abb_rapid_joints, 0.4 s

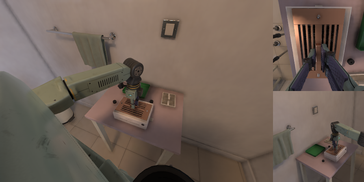R joints -109 109 84 121 71 86 -118, 506 293 97, 0 0 -100, 96 29 0, 13. Torso joints 580. Base. Camera 221 51 555, 58 45 -68, 62 -79 0
MoveAbsJ [-109.4,108.6,83.5,120.7,71.0,85.9,-118.3], vmax, fine, tool0;
g_MoveTo 12.6;
Set_torso [580.3];
Set_base [0.0,0.0,0.0];

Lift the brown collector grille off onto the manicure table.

MoveAbsJ [-107.7,110.3,76.6,120.0,66.0,90.8,-113.5], vmax, fine, tool0;
g_MoveTo 7.5;
Set_torso [581.4];
